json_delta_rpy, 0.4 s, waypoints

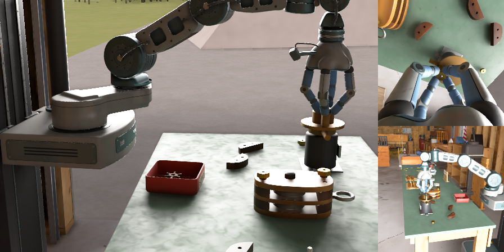R 673 50 166, 0 1 -100, 27 96 1, 17, tips 0 -17 156, 18 0 157, 0 19 157, -19 0 157. Base. Camera 549 -1211 449, -16 95 -26, 99 17 0

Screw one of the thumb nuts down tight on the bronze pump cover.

{"arm": {"position": {"x": 1.1, "y": 0.2, "z": 0.9}, "rotation": {"roll": -0.5, "pitch": 0.0, "yaw": -41.0}, "grip": 0.02, "thumb": {"thumb_x": 0.0, "thumb_y": 22.9, "thumb_z": -13.9}, "index": {"index_x": -36.0, "index_y": 0.0, "index_z": -25.0}, "middle": {"middle_x": 0.0, "middle_y": -34.8, "middle_z": -23.9}, "ring": {"ring_x": 34.0, "ring_y": 0.0, "ring_z": -23.0}}, "base": {"forward": 0.1, "left": 0.0, "turn_left": 0.0}}
